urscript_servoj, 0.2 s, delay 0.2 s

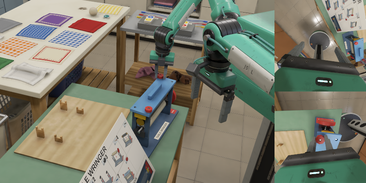R joints 60 124 -96 140 -105 58 147, 188 -512 220, -1 0 -100, -79 61 1, 29. L joints 109 29 -82 118 112 -97 92, 421 57 492, 0 0 -100, 0 -100 0, 110. Torso joints 733. Base. Camera 952 572 999, -42 -72 -55, -87 48 4
servoj([1.0435, 2.1609, -1.6805, 2.4412, -1.8253, 1.0061, 2.5723]) # right
rq_move(188) # right
servoj([1.8941, 0.5021, -1.4330, 2.0594, 1.9626, -1.6893, 1.6011]) # left
rq_move(0) # left
set_torso([0.733])
set_base([0.000, 0.000, 0.0000])

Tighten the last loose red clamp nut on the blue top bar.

servoj([1.0363, 2.1632, -1.6800, 2.4439, -1.8397, 0.9960, 2.5684]) # right
rq_move(156) # right
set_base([0.000, 0.000, -0.0002])
